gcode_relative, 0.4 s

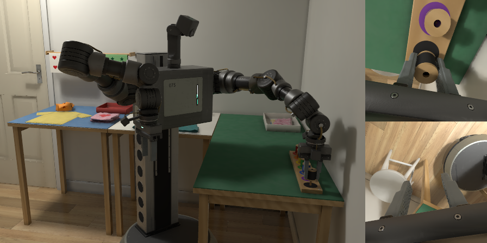R 389 -325 907, 0 0 -100, -100 0 0, 51. L 699 201 816, 0 0 -100, 71 70 0, 31. Base. Camera 1418 -881 1332, -80 55 -25, 56 83 1

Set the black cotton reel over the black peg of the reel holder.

T2 G91 G1 X-0.7 Y-0.1 Z-9.9 A0.0 B0.0 C0.0 S21.8
